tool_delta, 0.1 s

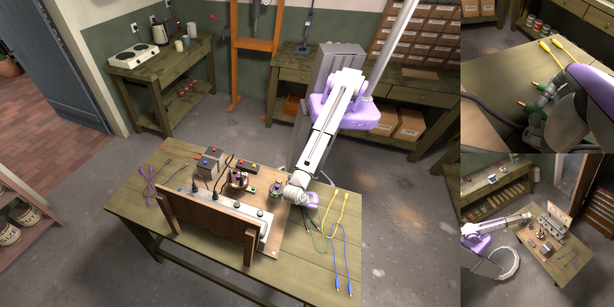R 345 921 559, -1 94 35, 100 0 2, 0, tips 18 34 105, 19 56 104, 7 33 75, -8 29 68, -17 31 60. Base. Camera 1762, -2 72 69, 100 2 0

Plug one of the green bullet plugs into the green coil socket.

R499500503500500500500t500499500i501501500m500500500r500500499l500500499 B500500500
